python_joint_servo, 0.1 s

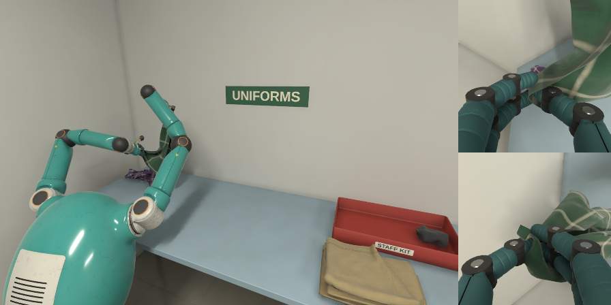R joints 156 47 -52 65 62 -114 -131, 605 -130 482, 73 -11 -67, -66 11 -74, 0, tips 0 -8 146, 12 4 148, -12 6 147. L joints 163 52 -87 117 -111 100 -35, 533 42 316, 90 15 -42, -20 -71 -67, 0, tips 0 5 146, 12 -5 147, -12 -5 148. Torso joints 302. Base. Camera -655 -737 735, 92 22 -32, 22 -98 -3
right.servo_j([2.723, 0.818, -0.910, 1.137, 1.084, -1.988, -2.291])
right.gripper.move(0.000)
right.move_thumb(0.000, -0.008, 0.146)
right.move_index(0.012, 0.004, 0.148)
right.move_middle(-0.012, 0.006, 0.147)
left.servo_j([2.849, 0.916, -1.512, 2.049, -1.945, 1.747, -0.612])
left.gripper.move(0.000)
left.move_thumb(0.000, 0.005, 0.146)
left.move_index(0.012, -0.005, 0.147)
left.move_middle(-0.012, -0.005, 0.148)
torso.move(0.302)
base.move(0.000, 0.000, 0.000)

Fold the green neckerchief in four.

right.servo_j([2.694, 0.853, -0.895, 1.197, 1.101, -1.991, -2.287])
right.move_thumb(0.000, 0.007, 0.139)
right.move_index(0.012, -0.009, 0.142)
right.move_middle(-0.012, -0.004, 0.143)
left.servo_j([2.799, 0.994, -1.423, 2.040, -1.925, 1.733, -0.838])
left.move_thumb(0.000, -0.012, 0.137)
left.move_index(0.012, 0.008, 0.141)
left.move_middle(-0.012, 0.011, 0.140)
